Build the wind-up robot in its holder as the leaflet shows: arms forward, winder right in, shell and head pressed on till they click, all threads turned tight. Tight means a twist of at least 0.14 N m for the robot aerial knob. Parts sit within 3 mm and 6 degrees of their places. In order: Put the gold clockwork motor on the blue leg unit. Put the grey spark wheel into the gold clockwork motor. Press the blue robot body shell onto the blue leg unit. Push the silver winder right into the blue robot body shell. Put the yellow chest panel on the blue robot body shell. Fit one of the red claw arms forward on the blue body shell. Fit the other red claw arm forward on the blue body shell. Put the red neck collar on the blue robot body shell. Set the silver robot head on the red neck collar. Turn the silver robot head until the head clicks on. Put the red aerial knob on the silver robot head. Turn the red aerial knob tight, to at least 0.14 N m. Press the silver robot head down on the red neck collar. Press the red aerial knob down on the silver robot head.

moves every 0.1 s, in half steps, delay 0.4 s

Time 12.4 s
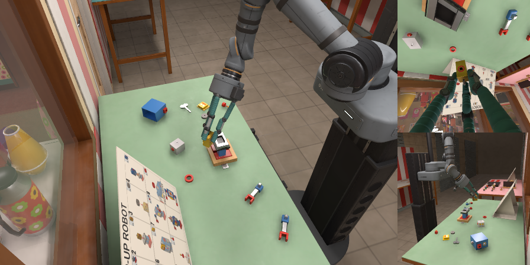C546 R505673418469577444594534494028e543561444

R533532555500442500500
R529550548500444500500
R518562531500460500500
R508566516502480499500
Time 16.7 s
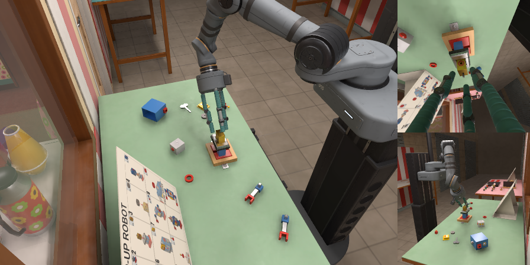C546 R515685442520576438570533564045e524579466

R492514533499438503500
R494516532499438503500
R493518530501440502500
R492516529501440502500
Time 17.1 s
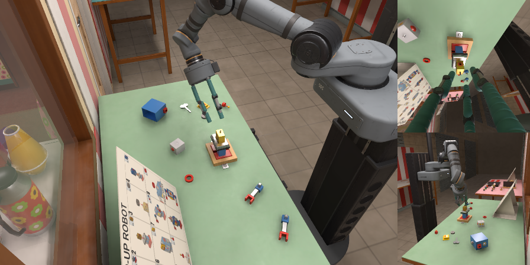C546 R512683452542576451539534586048e515585465

R491516527501440502500
R491516527502440504500
R491516527502440504500
R493514526501440502500
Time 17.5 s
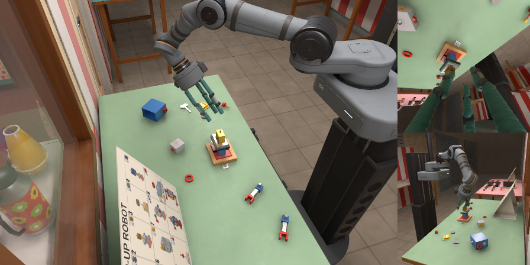C546 R511686458557577471502535594048e510591460

R493514526501440502500
R493516526501440502500
R493516526502440504500
R493516526502440504500
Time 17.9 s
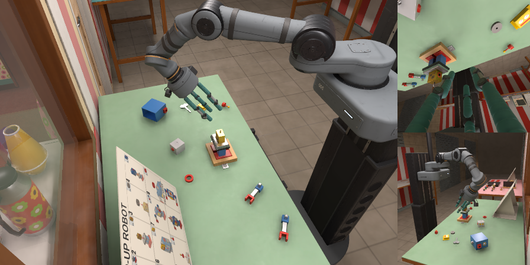C546 R509689465563578502455534582048e505594449

R494514528501440502500
R494514528503442501500
R494516528504442503500
R494518528501440502500
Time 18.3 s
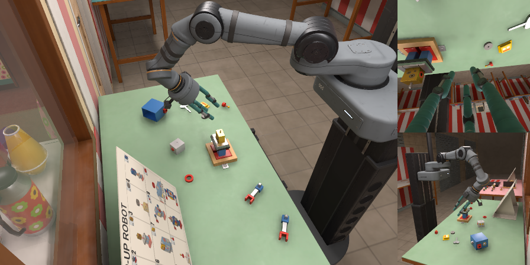C546 R507693471554579530422533554048e505589440

R495516530501442502500
R494516528501446502500
R496516527501452502500
R497514524501456502500
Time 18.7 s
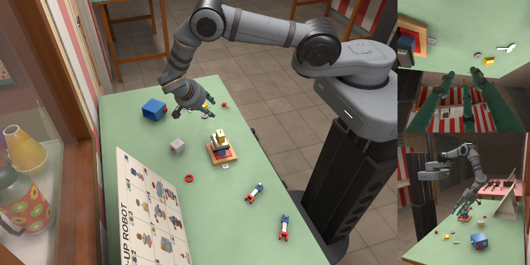C546 R506697477535578551406532515048e505585435

R495514525502458499500
R494516528502458499500
R495520530503458501500
R494522528501462502500
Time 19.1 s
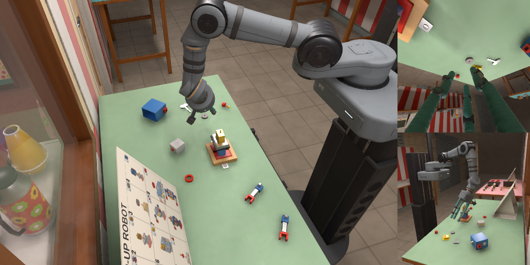C546 R505700482514579560407531481048e506584435

R492522524501468502500
R493526522500476500500
R494530519
R494526514
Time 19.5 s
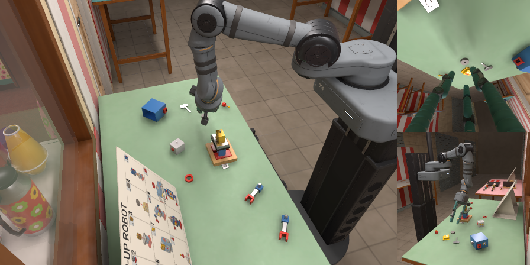C546 R503704488492578562419532450048e506588444

R497514508
hold
hold
R498502501501486502500
